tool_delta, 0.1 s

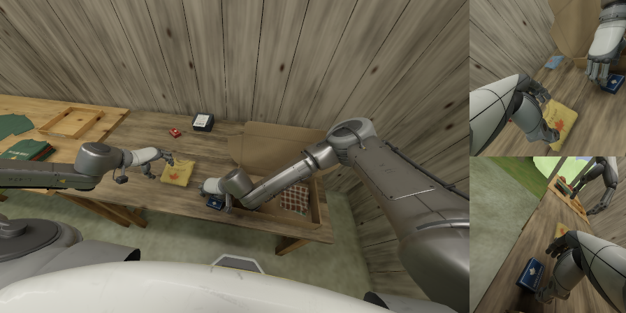R -90 655 288, 3 100 8, -94 0 35, 80, tips 11 3 134, 25 99 135, 6 99 135, -11 100 131. L -302 548 361, 6 100 7, -64 9 -77, 68, tips 12 -9 134, 25 -93 136, 7 -93 135, -11 -94 131. Base. Head 9 52. Camera 731, 0 79 62, 100 0 0

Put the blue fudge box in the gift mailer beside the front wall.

R500501502500500499499t500500500i500500500m500500500r500500500 L500499500500500500501t500500500i500501500m500500500r500500500 B500500500
